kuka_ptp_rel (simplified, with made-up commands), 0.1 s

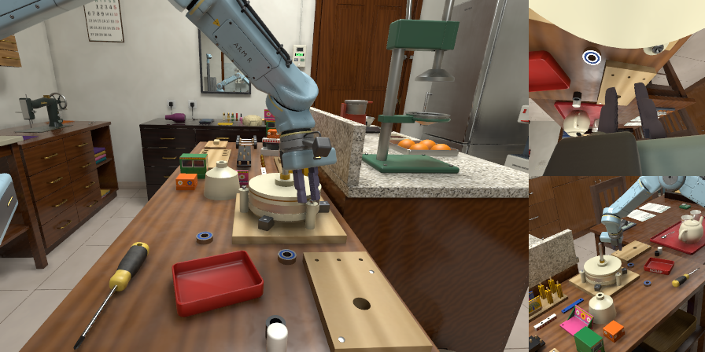R joints 18 57 8 76 -49 58 -94, 663 -207 114, -3 -32 -95, 100 -5 -1, 21. Torso joints 582. Base. Camera 323 -576 312, 53 79 -31, 84 -55 2

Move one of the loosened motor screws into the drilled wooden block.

PTP_REL {A1 -0.66, A2 1.14, A3 0.51, A4 -3.14, A5 0.14, A6 2.31, A7 -2.27}
